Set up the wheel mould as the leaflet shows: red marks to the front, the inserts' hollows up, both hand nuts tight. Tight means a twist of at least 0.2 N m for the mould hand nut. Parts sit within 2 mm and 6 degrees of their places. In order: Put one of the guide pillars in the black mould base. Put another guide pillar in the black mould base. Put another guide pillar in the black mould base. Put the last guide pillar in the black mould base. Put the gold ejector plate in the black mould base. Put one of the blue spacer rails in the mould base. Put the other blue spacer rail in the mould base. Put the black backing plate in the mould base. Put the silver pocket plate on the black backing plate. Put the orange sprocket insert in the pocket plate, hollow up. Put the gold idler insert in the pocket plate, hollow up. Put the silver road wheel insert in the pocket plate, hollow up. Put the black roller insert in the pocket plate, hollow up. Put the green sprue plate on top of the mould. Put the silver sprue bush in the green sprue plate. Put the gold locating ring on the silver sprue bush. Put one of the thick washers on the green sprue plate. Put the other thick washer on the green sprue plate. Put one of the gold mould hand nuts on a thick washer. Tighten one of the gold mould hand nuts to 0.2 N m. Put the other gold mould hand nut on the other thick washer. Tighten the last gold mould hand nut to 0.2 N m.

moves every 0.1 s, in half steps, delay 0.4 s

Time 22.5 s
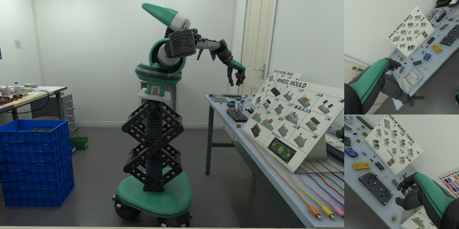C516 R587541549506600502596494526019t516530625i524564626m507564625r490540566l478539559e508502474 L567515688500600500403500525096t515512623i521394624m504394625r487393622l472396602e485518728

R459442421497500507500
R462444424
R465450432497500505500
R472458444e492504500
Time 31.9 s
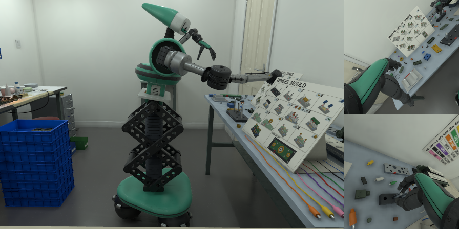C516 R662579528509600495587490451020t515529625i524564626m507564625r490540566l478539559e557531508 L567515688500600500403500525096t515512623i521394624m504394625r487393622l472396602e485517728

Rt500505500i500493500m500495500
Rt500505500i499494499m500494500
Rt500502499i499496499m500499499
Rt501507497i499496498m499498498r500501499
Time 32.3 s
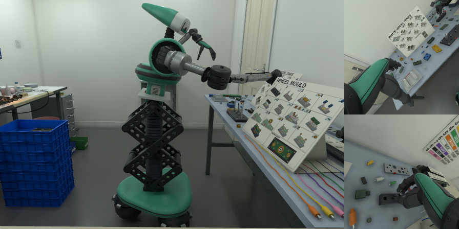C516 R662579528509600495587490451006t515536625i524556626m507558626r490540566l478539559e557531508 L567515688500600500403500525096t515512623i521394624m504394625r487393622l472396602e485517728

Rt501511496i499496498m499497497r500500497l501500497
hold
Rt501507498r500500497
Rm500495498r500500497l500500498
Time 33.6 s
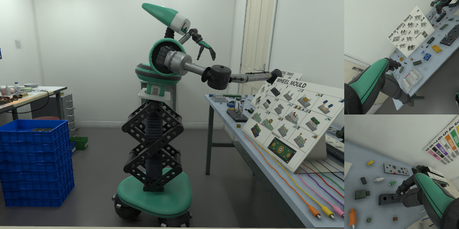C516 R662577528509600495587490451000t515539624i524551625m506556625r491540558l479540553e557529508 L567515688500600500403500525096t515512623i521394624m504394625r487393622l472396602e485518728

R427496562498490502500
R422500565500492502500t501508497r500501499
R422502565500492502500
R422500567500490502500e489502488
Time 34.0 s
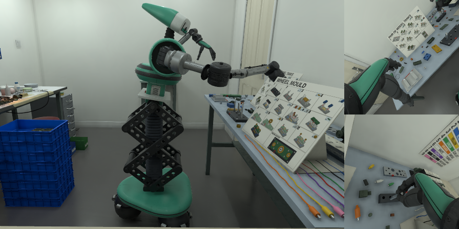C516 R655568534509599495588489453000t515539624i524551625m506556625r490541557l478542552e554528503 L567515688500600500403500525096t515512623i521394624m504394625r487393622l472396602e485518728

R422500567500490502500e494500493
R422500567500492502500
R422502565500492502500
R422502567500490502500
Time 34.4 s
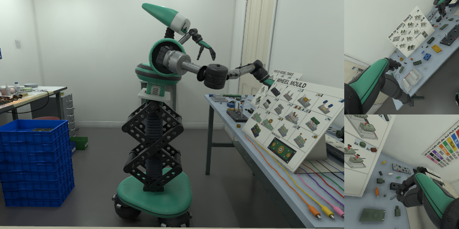C516 R639568548510599495591489459000t515539624i524551625m506556625r490542556l478542551e551529499 L567515688500600500403500525096t515512623i521394624m504394625r487393622l472396602e485518728

R422502567500490502500
R422502567500492502500
R422500567498492502500e518508527
R426502564498492502500e521504530
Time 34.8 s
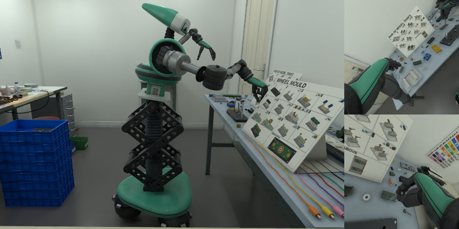C516 R622567562510599496593489465000t515539624i524551625m506556625r490542556l478542551e550531499 L567515688500600500403500525096t515512623i521394624m504394625r487393622l472396602e485518728

R434508557500492502500e517512531
R446516546500494502500
R469526527500496500500
R490530510500498500500
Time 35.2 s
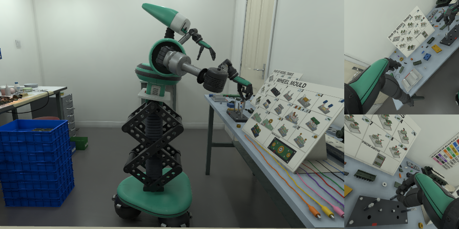C516 R606567577510599497595490471000t515539624i524551625m506556625r490542556l478542551e554533504 L567515688500600500403500525096t515512623i521394624m504394625r487393622l472396602e485518728

R498520502t500507498m500494497r500501499
R500506500
hold
hold
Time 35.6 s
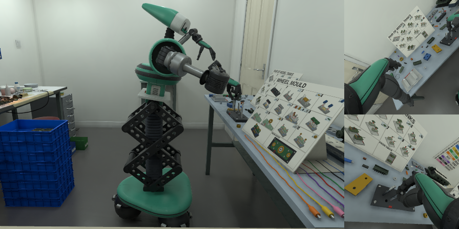C516 R597572585510599497596490475000t515539624i524551625m506556625r490542556l478542551e555537508 L567515688500600500403500525096t515512623i521394624m504394625r487393622l472396602e485518728

hold
hold
hold
R497504507
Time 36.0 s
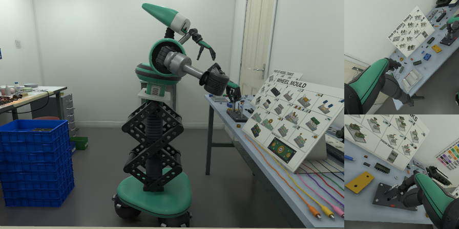C516 R597573585510599497596490475000t515539624i524551625m506556625r490543556l478542551e554537508 L567515688500600500403500525096t515512623i521394624m504394625r487393622l472396602e485518728

R494508511498500498500
R496508509
R499506504500500498500
R500508500
R500510500
R500510500
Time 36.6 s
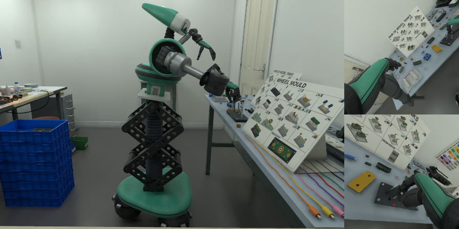C516 R596575587510599496596489475000t515539624i524551625m506556625r490543556l478542551e555538510 L567515688500600500403500525096t515512623i521394624m504394625r487393622l472396602e485518728

R500508500
R500508500
R500508500
R500506500
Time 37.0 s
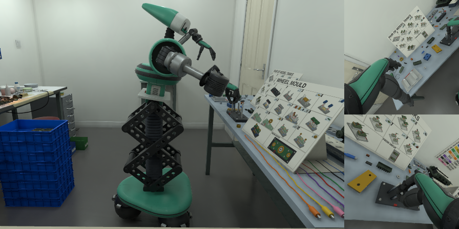C516 R596577587511599496596489475000t515539624i524551625m506556625r490543556l478542551e555539510 L567515688500600500403500525096t515512623i521394624m504394625r487393622l472396602e485518728

Rt499507498i499499500m500495498
Rt499505498r500500501
Rr500500502l501499501
Rm500496498
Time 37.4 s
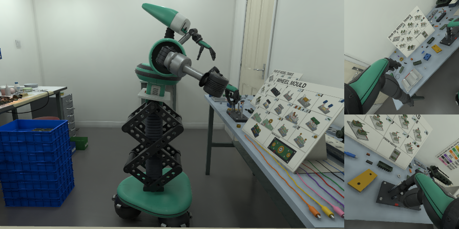C516 R596579587511599497596488475000t515539624i524551625m506556625r490543556l478542551e554540510 L567515688500600500403500525096t515512623i521394624m504394625r487393622l472396602e485518728

Rl500499501
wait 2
Rt500503499i500499500m500498499
Rt500499500i500499500m500499500
Ri500501500m500501500
Rt500498500i500503500m500502500
Rt500498500i500505501m500503500
Rt500497500i500504500m500503500
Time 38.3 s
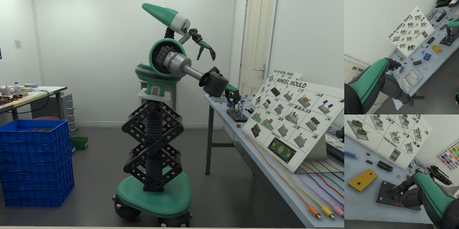C516 R596579587511599497596489475000t514538624i524551626m507556625r490543558l478541552e554540510 L567515688500600500403500525096t515512623i521394624m504394625r487393622l472396602e485518728

Rt500493500i500514500m500507500r500500502l501499502
Rt500494500i500512500m500505500r500500503l501498503
Ri500507499r500498506l501499505
Rt501499500r500499504
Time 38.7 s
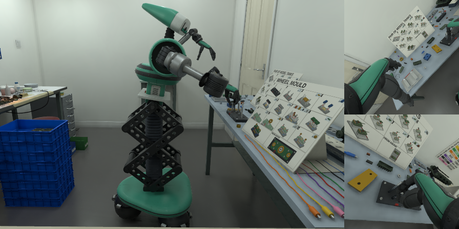C516 R596579587511599497596489475006t514536624i524555626m507559625r490543558l478541552e554540510 L567515688500600500403500525096t515512623i521394624m504394625r487393622l472396602e485518728

Rl500500503
Rr500500502
Rl500500502
hold
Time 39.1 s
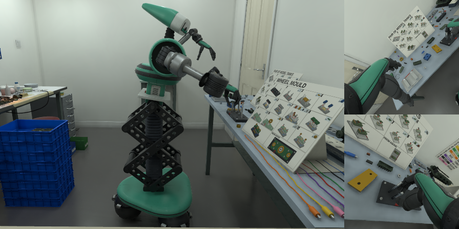C516 R596579587511599497596489475020t514530624i524565626m507564625r490541562l479539556e554540510 L567515688500600500403500525096t515512623i521394624m504394625r487393622l472396602e485518728

Rr500499501
hold
R500488500t500499500m500501500r500499501
R500470500
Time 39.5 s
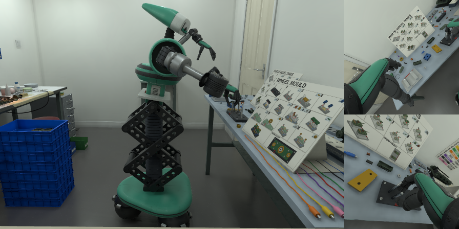C516 R596579587511599497596489475019t515530624i524564625m507564625r490541565l479539559e554540510 L567515688500600500403500525096t515512623i521394624m504394625r487393622l472396602e485518728

R508458490e505478495
R524454477500502500500e503472483
R544464456500506500500e492474473
R564482436500508500500e482478463
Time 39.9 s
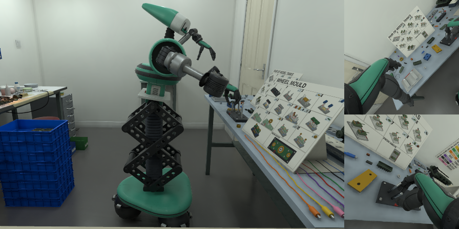C516 R596576587511599497596489475020t515529624i524564625m507565625r490540566l479539560e555539510 L567515688500600500403500525096t515512623i521394624m504394625r487393622l472396602e485518728

R576494425500508500500e477480460
R578498423500508500500e480484463
R578496423502508500500
R580496422502510500500
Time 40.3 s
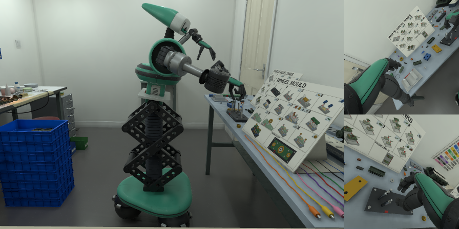C516 R605569578511599496595489472021t515529624i524564625m507565625r490540566l479539560e553534504 L567515688500600500403500525096t515512623i521394624m504394625r487393622l472396602e485517728

R578496423500510500500
R578498423500508500500
R578498423500508500500
R578498423500510498500e504486501
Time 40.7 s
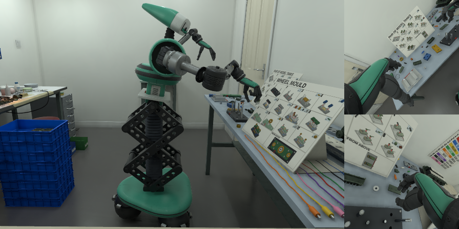C516 R622569561509599496593490465021t515529624i524564625m507565625r490540566l479539560e549531498 L567515688500600500403500525096t515512623i521394624m504394625r487393622l472396602e485518728

R580496422500510498500
R580496422502510498500
R575498427502508498500
R568498435500508498500
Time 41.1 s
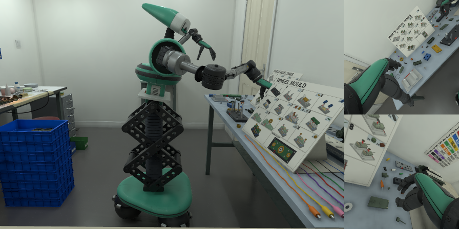C516 R639568544508600495591490459021t515529624i524564625m507565625r490540566l479539560e549528497 L567515688500600500403500525096t515512623i521394624m504394625r487393622l472396602e485518728

R557498447
R541498461500504498500
R526498476500504498500
hold
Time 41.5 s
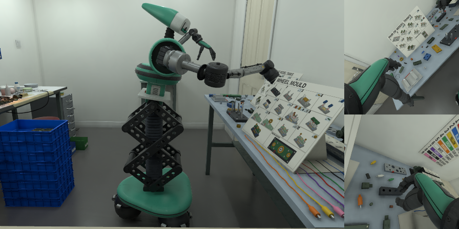C516 R655568527508600496588491453021t515529624i524564625m507565625r490540566l479539560e553527501 L567515688500600500403500525096t515512623i521394624m504394625r487393622l472396602e485518728

hold
hold
hold
hold
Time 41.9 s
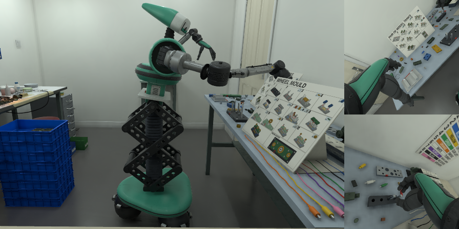C516 R661568521508600495587491451021t515529624i524564625m507565625r490540566l479539560e555526504 L567515688500600500403500525096t515512623i521394624m504394625r487393622l472396602e485518728

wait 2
R503518495
R505536493500500502500
R503544495
R502538498
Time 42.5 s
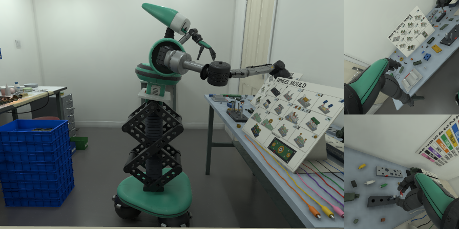C516 R661568522509600495587490451021t515529624i524564625m507565625r490540566l479539560e555526504 L567515688500600500403500525096t515512623i521394624m504394625r487393622l472396602e485517728

R500530502
R500520500e500502500
R500510500
hold
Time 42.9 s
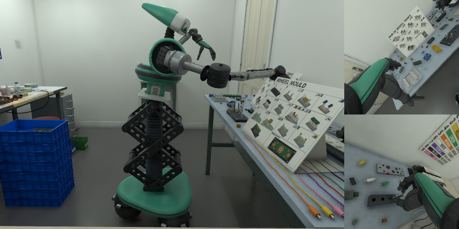C516 R661576521507600495587491451021t515529624i524564625m507565625r490540566l479539560e555529505 L567515688500600500403500525096t515512623i521394624m504394625r487393622l472396602e485518728

hold
hold
hold
Rt500502500i500499500m500497500
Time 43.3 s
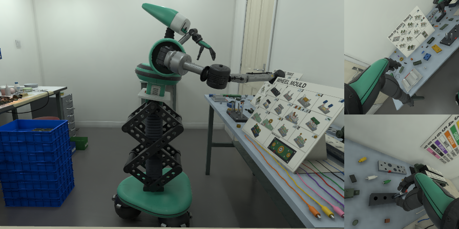C516 R662579521508600495587491451021t515529624i524564625m507565625r490540566l479539560e555530505 L567515688500600500403500525096t515512623i521394624m504394625r487393622l472396602e485518728

Rt500504500i500496500m500495500
hold
Rt500504500i500496500m500495500
Rt500503500i500496500m500495500
Rt500503500i500496500m500495500
Rt500503500i500496500m500495500
Rt500504500i500496500m500495500
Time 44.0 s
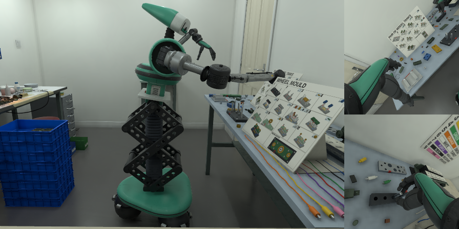C516 R662579521508600495587491451013t515533624i524561625m507560625r490540566l479539560e555530505 L567515688500600500403500525096t515512623i521394624m504394625r487393622l472396602e485518728

Ri500496500m500495500
Rt500501500i499500500m500499500
Rt500505498i499498499m499498498r500500499l500500499
Rt501509497i499497499m499497498r500500497l501500497
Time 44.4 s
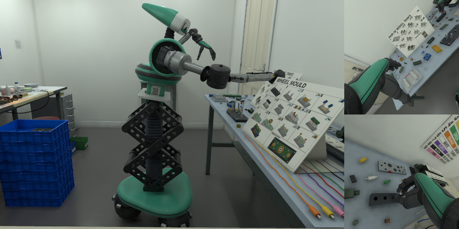C516 R662579521508600495587491451005t515536624i524556625m507555625r490540566l479539560e555530505 L567515688500600500403500525096t515512623i521394624m504394625r487393622l472396602e485518728

Ri499496498
Ri499495498r500500497
Rt500504499m500499500r500500497l500500498
Rl500500498
